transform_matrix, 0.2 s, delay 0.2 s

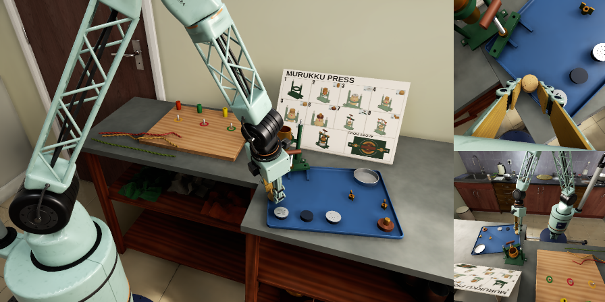R 427 -531 48, 34 -6 -94, -65 -73 -19, 43. Base. Camera -412 -680 806, 77 29 -57, 33 -94 -3
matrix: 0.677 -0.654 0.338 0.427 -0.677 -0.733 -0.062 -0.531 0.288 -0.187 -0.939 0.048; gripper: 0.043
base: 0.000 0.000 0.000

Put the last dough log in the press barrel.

matrix: 0.680 -0.651 0.338 0.428 -0.674 -0.736 -0.061 -0.531 0.288 -0.187 -0.939 0.052; gripper: 0.042
